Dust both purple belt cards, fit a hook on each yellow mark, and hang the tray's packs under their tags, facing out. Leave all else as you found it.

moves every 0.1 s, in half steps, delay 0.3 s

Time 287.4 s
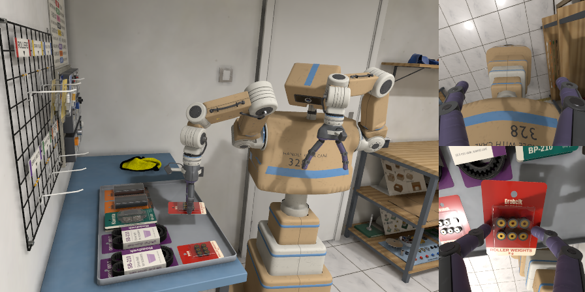C516 R482619478495600500485500599059t500461646i500536646e537529490 L599586492500600500401500487126t500575646i500426647e648515531

R451408443492496527500
R451408446491496532500
R451408446488494535500
R451408446487494539500
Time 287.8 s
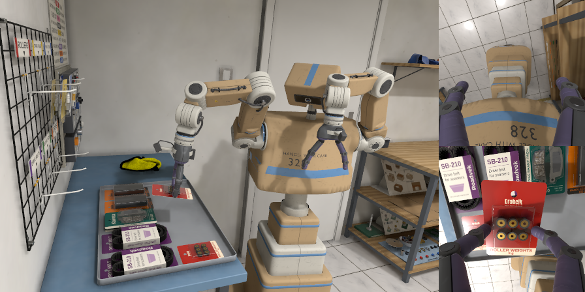C516 R471599465480598495480501598059t500461646i500536646e536524494 L599586492500600500401500487126t500575646i500426647e648515531

R451408446486494543500
R453410445486494546500
R451412446486496549500
R451412446485496553500
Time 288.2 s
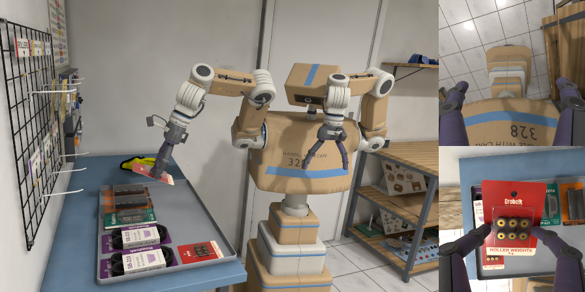C516 R460582455459590488477503597059t500461646i500536646e537524495 L599586492500600500401500487126t500575646i500426647e648515531

R454416449485496556500
R459422453485496556500
R458424454485496556500
R458428457485496556500e509556465
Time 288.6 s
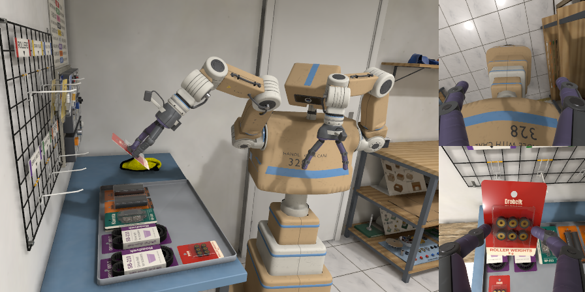C516 R448561441428566477472503596059t500461646i500536646e543531489 L599586492500600500401500487126t500575646i500426647e648515531

R461440463486498552500e499554467
R464450468487498545500e490554469
R472464478491500532500
R478476486494500522500
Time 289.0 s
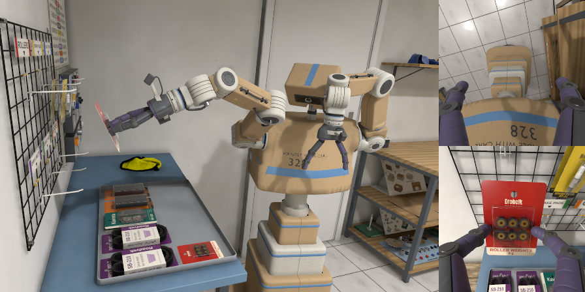C516 R439546431411535470469501595059t500461646i500536646e545539484 L599586492500600500401500487126t500575646i500426647e648515531

R484486494
R492492501
hold
R502496504499500501500
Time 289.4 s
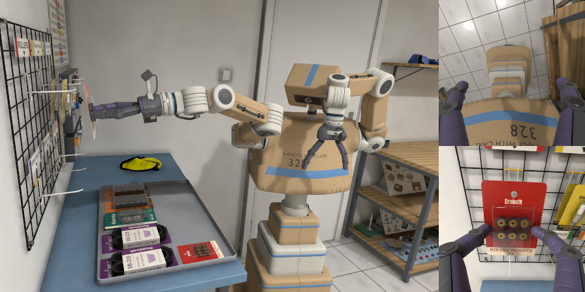C516 R431538425406510468468500595059t500461646i500536646e542547479 L599586492500600500401500487126t500575646i500426647e648515531

hold
hold
hold
hold
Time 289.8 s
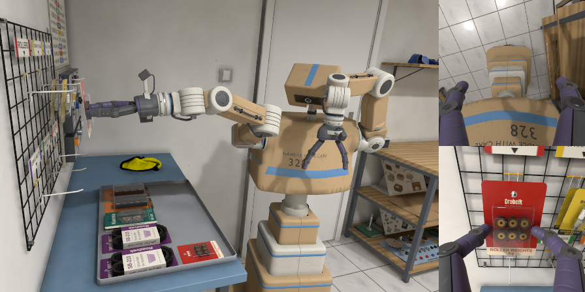C516 R431538424406509468468500595059t500461646i500536646e541548479 L599586492500600500401500487126t500575646i500426647e648515531

R502496504
R502496507
hold
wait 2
R499496501500498500500
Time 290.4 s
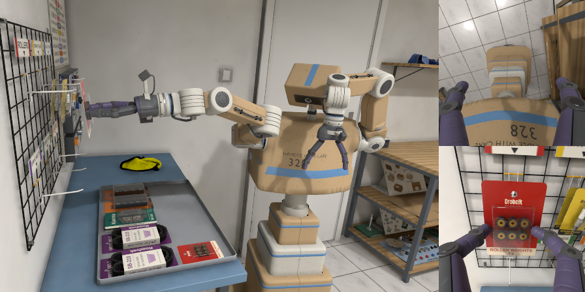C516 R430538425406509468468500595059t500461646i500536646e542548479 L599586492500600500401500487126t500575646i500426647e648515531

R496496502
R490498499
R486500498499498501500
R481502497
R477504496497498503500
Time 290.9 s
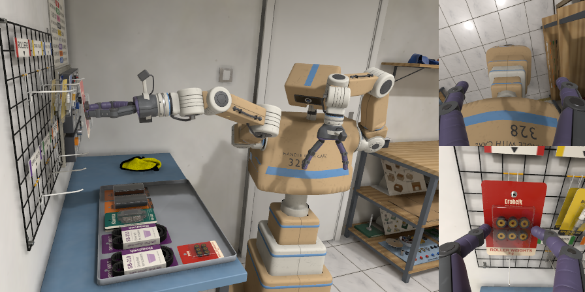C516 R430538425406509467467500595059t500461646i500536646e541547479 L599586492500600500401500487126t500575646i500426647e648515531

R470504492498500506500
R464504489499500507500
R458502487498500509500
R458502487496500507500
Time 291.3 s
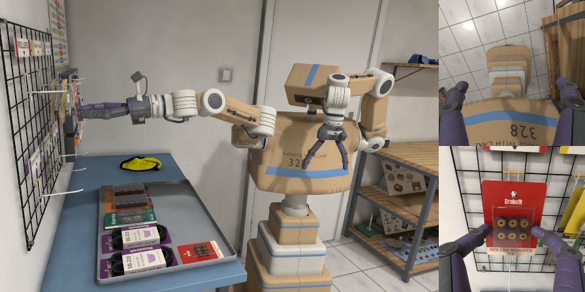C516 R424539423406507467466500594059t500461646i500536646e535549478 L599586492500600500401500487126t500575646i500426647e648515531

R467500489496498507500
R480498496498498506500
R492496501
hold
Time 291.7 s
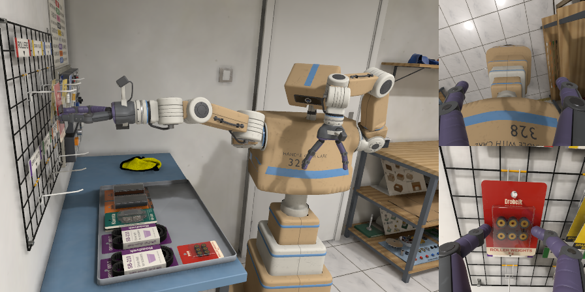C516 R415540420406502467467500594059t500461646i500536646e525553477 L599586492500600500401500487126t500575646i500426647e648515531

hold
hold
Rt500506500i500490499
Rt500502500i500497500
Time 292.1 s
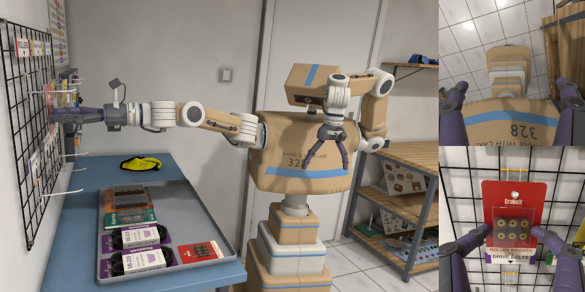C516 R413540419406500466466500594059t500461646i500536646e524553477 L599586492500600500401500487126t500575646i500426647e648515531

Rt500499500i500501500
Rt500497500i500504500
Rt500495500i500506500
Rt500494500i500508500
hold
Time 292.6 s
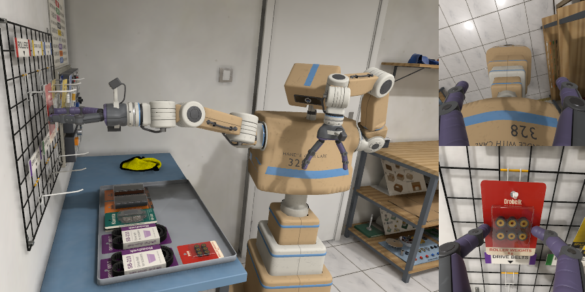C516 R413540419406500466466500594062t500459646i500538646e524553477 L599586492500600500401500487126t500575646i500426647e648515531

hold
hold
hold
hold
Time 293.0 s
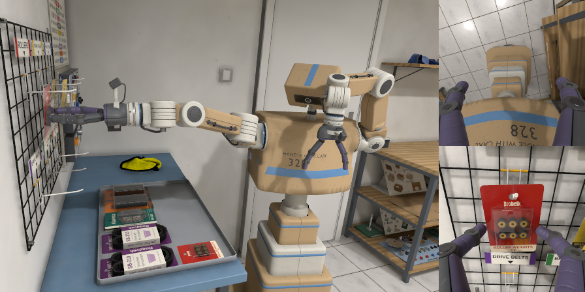C516 R413540419406500466466500594074t500454646i500545646e524553477 L599586492500600500401500487126t500575646i500426647e648515531

hold
R503498503
hold
R504498504
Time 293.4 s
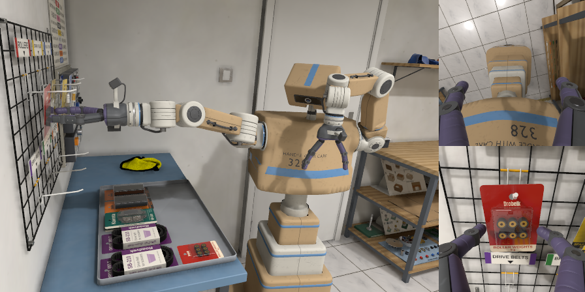C516 R413540419406500466466500594075t500454646i500545646e524554477 L599586492500600500401500487126t500575646i500426647e648515531

R512498508
R525498511
R545496519
R562498526
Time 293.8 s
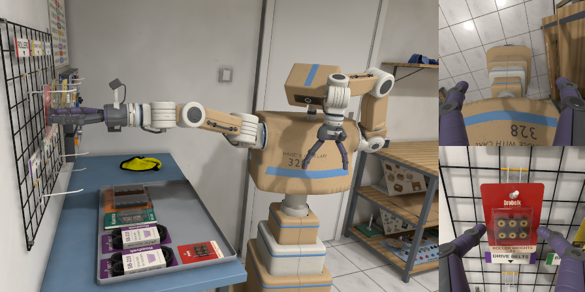C516 R413541419406500466466500594075t500454646i500545646e524554477 L599586492500600500401500487126t500575646i500426647e648515531

R574508528502502494500
R575524530506502484500e574484513
R565544526508502473500
R556562521512502462500
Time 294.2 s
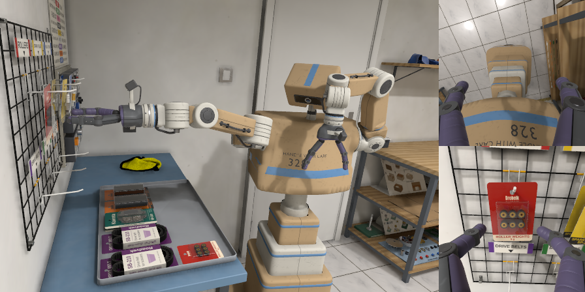C516 R426542423406501466466500594075t500454646i500545646e539554476 L599586492500600500401500487126t500575646i500426647e648515531

R549580517517500454500
R548590516520500448500
R551594518521500446500
R556594518519500445500
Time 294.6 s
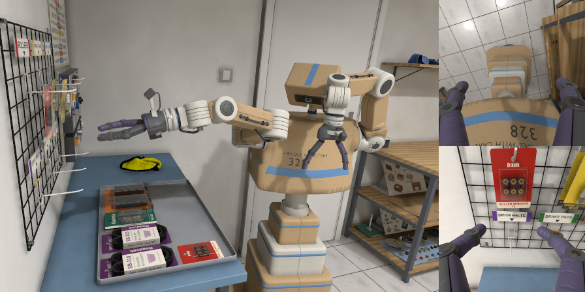C516 R437553427408523467467500594075t500454646i500545646e548550479 L599586492500600500401500487126t500575646i500426647e648515531

R561588519520500448500
R566584522518500449500
R569582524517500451500e467468513
R571580526517500451500
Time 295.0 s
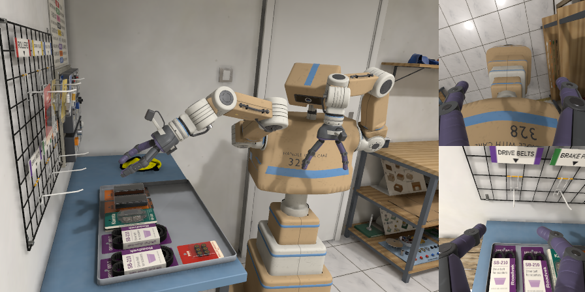C516 R450578431427564474466500594075t500454646i500545646e546541483 L599586492500600500401500487126t500575646i500426647e648515531

R575580524517500451500
R577578525517500454500
R578578527516500458500
R579576525515500459500
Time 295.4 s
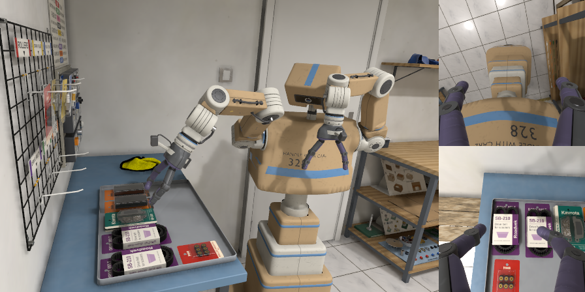C516 R464595435451585482466500594075t500454646i500545646e542536485 L599586492500600500401500487126t500575646i500426647e648515531

R581578526513500461500
R579578525512500465500
R571572523510500474500
R561562519507500480500
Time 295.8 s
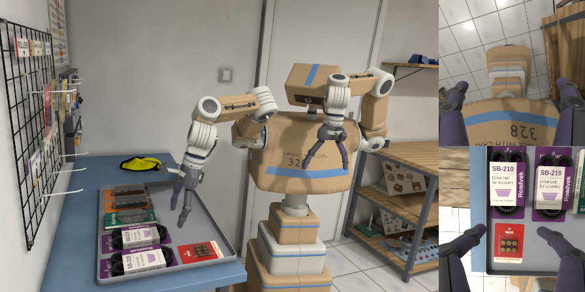C516 R481612440479597493466500594075t500454646i500545646e537536485 L599586492500600500401500487126t500575646i500426647e648515531

R545544516505500486500
R528526511502500491500
R513510506
R504500504500500497500
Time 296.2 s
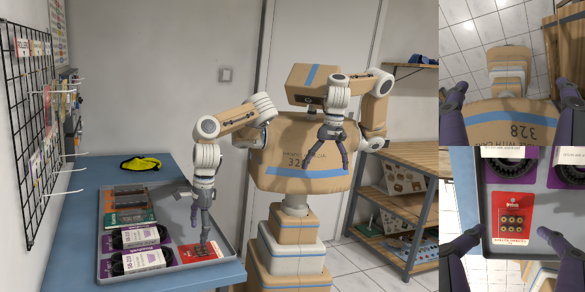C516 R497629444498600500466499594075t500454646i500545646e537540482 L599586492500600500401500487126t500575646i500426647e648515531

hold
hold
hold
hold
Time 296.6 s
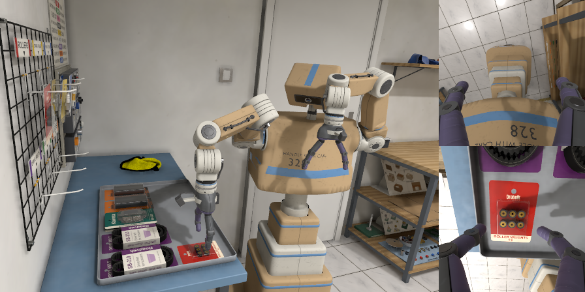C516 R498630445500600500466500594075t500454646i500545646e536541482 L599586492500600500401500487126t500575646i500426647e648515531

R501496501
hold
hold
R501498501
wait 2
R500504503
R500512503500502500500
R502526504
R502536504
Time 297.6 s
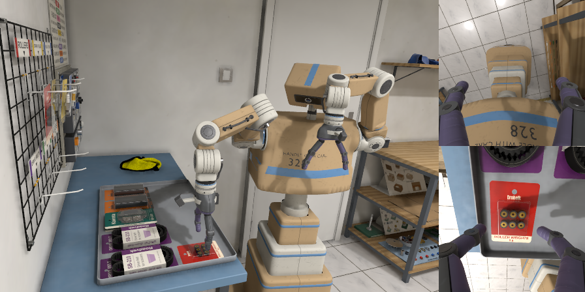C516 R498631444500600500466500594075t500454646i500545646e536541482 L599586492500600500401500487126t500575646i500426647e648515531

R500536503499502501500e495520490
R500530503
R502518504
R502508504
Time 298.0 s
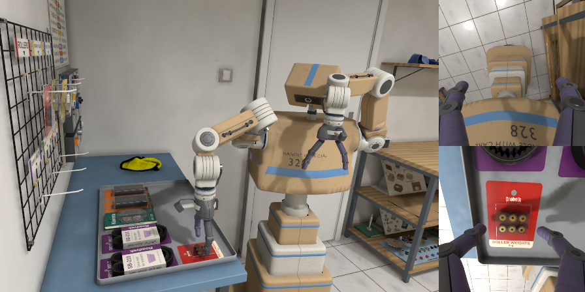C516 R498637445500600500467500594075t500454646i500545646e536545479 L599586492500600500401500487126t500575646i500426647e648515531

Ri500501501
hold
hold
Rt500505500i500494501
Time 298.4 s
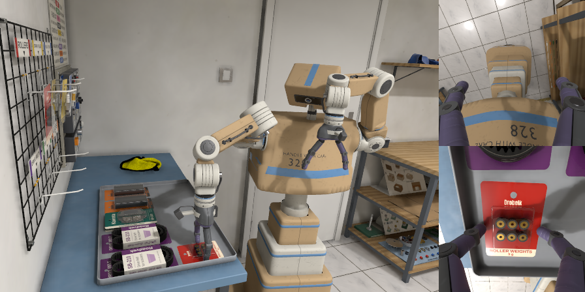C516 R498641445500600500467500595075t500453646i500545646e536547479 L599586492500600500401500487126t500575646i500426647e648515531

hold
Rt500505500
Rt500505500
Rt500505500
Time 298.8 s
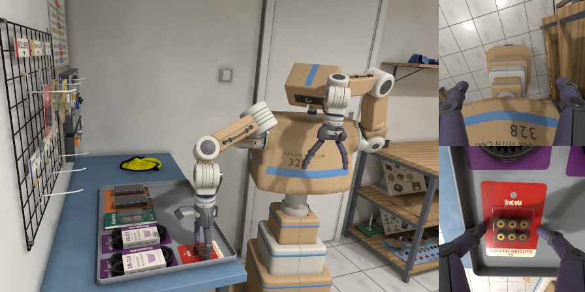C516 R498641445499600501467499595072t500456646i500545646e536547479 L599586492500600500401500487126t500575646i500426647e648515531

Rt500505500i500499500
Rt500505500
Rt500503500i500495500
Rt500508499i500485499
Rt500514498i500476498
Rt500516497i500475497
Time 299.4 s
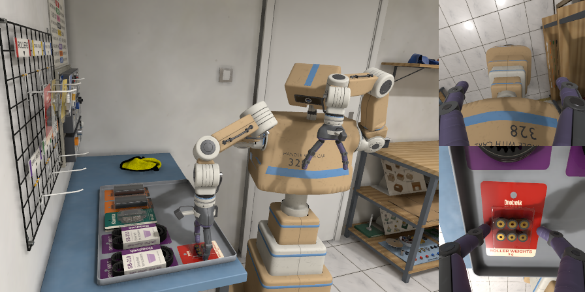C516 R498641445500600500467500595068t500461646i500545646e536547479 L599586492500600500401500487126t500575646i500426647e648515531

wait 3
R500498503t500515497i500478497
R500492503t500513498i500479498
R501484501i500481498
R503476503t500510499i500484499
R503478503
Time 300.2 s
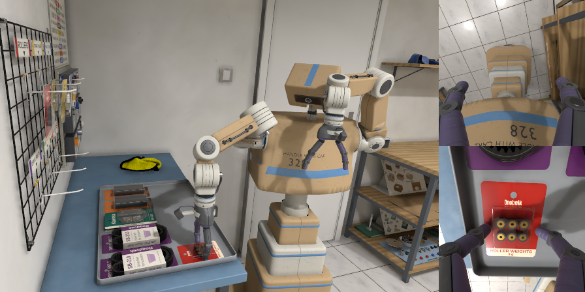C516 R498641445500600500467500595066t500461646i500543646e536547479 L599586492500600500401500487126t500575646i500426647e648515531

R503482503
hold
R500494503
hold
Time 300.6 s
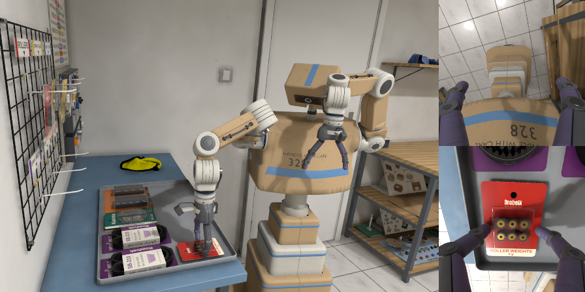C516 R498637445500600500468500595066t500461646i500543647e536544480 L599586492500600500401500487126t500575646i500426647e648515531

hold
R503488503
R501476501501500501500
R496456502500500503500
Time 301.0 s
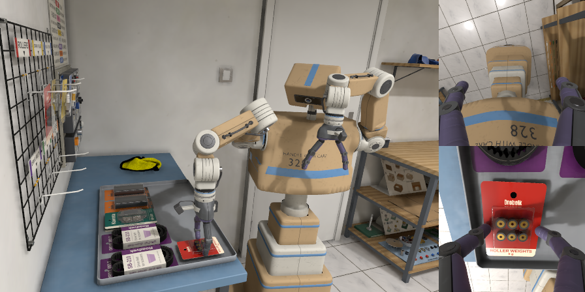C516 R498637445500600500468500595066t500461646i500543647e536544480 L599586492500600500401500487126t500575646i500426647e648515531

R487440499499500504500
R473424495498500509500
R458414490495500514500
R443412486493500520500
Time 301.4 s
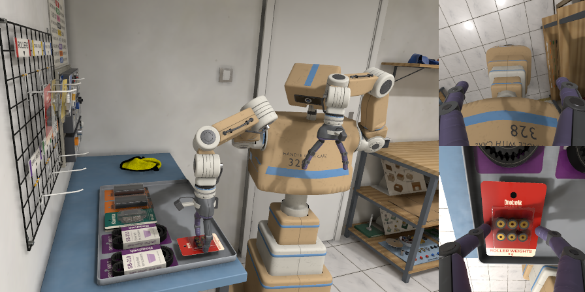C516 R497631444498600500468500595066t500461646i500543647e536540482 L599586492500600500401500487126t500575646i500426647e648515531

R431410484490500526500
R427414483489500530500
R427414480487500536500
R427412480487500539500
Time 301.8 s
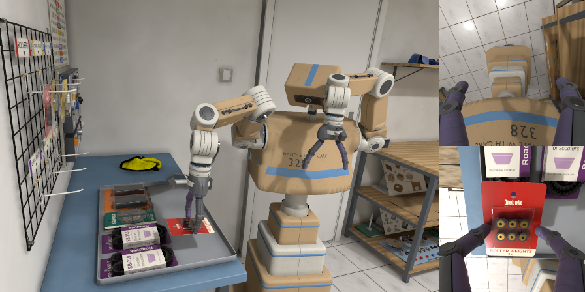C516 R488615442489599496468500595066t500461646i500543647e534535485 L599586492500600500401500487126t500575646i500426647e648515531

R427412480486498543500
R429412480484498545500
R429410480483500546500
R432406480482500548500
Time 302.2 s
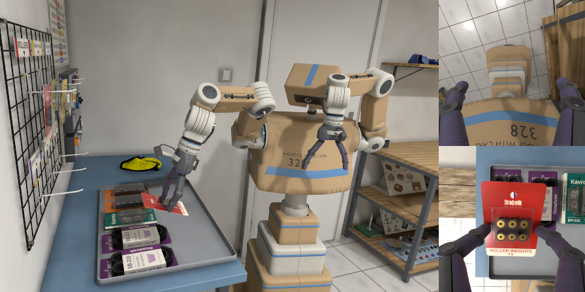C516 R469594436461591487468500595066t500461646i500543647e537533487 L599586492500600500401500487126t500575646i500426647e648515531

R435406483483500549500e525520490
R441404485482500551500
R445402486480500552500
R450400487482500553500
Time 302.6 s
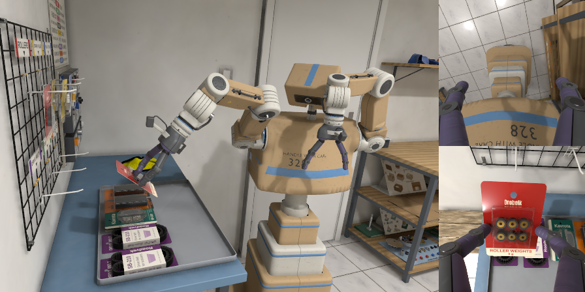C516 R453575431434571477467500594066t500461646i500543647e542535486 L599586492500600500401500487126t500575646i500426647e648515531

R452400487482500553500
R458410490482500548500
R464422492484500542500
R473444495489498530500
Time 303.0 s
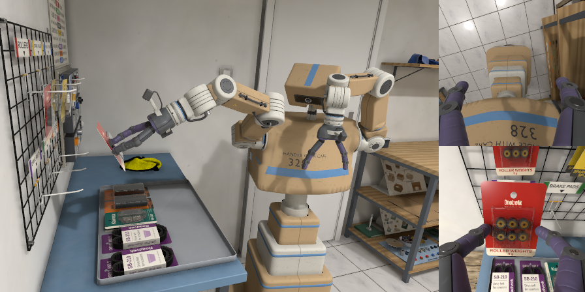C516 R440553428413539470467500594066t500461646i500543647e545542482 L599586492500600500401500487126t500575646i500426647e648515531

R477462496493498520500
R486480498496500510500
R493490502
R497496503
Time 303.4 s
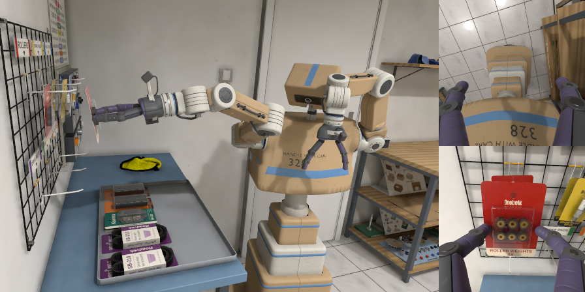C516 R432539425407512467466500594066t500461646i500543647e542547479 L599586492500600500401500487126t500575646i500426647e648515531

R500498503499500501500
hold
hold
R500496503
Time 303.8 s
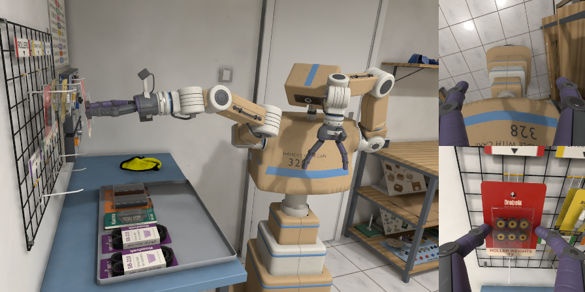C516 R430537425406509467467500594066t500461646i500543647e541548479 L599586492500600500401500487126t500575646i500426647e648515531

R497498500
R490500499500502500500
R486500498
R481502497500500503500
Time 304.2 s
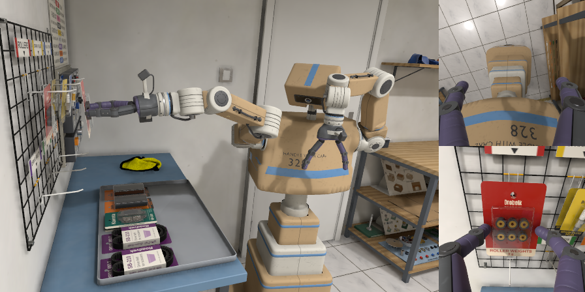C516 R430537425406509467467500594066t500461646i500543647e541548479 L599586492500600500401500487126t500575646i500426647e648515531

R478502494499500504500
R473504492496500507500
R467504492496500510500
R471502493496498510500
